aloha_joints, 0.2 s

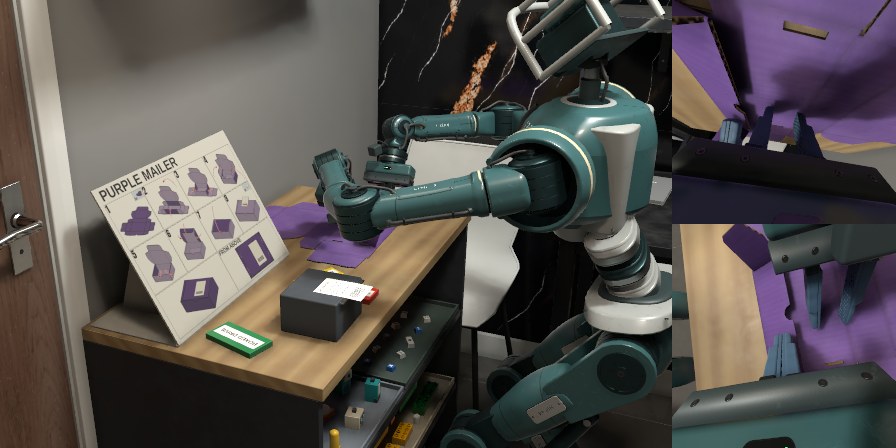R joints 74 34 -78 91 -81 71 -46, 480 -46 812, -8 51 -86, 99 14 -1, 0. L joints 75 24 -80 78 -84 60 -37, 542 -10 799, 7 -58 -81, 99 11 1, 29. Torso joints 269. Base. Camera -313 1514 1489, 47 -80 -37, -86 -51 -1
[1.304, 0.422, -1.405, 1.363, -1.469, 1.043, -0.644, 0.27, 1.295, 0.593, -1.353, 1.586, -1.414, 1.247, -0.796, 0.00, 0.269, 0.000, 0.000, 0.000]

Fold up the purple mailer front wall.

[1.303, 0.417, -1.411, 1.357, -1.475, 1.043, -0.643, 0.27, 1.286, 0.588, -1.357, 1.579, -1.421, 1.238, -0.801, 0.05, 0.269, 0.000, 0.000, -0.001]
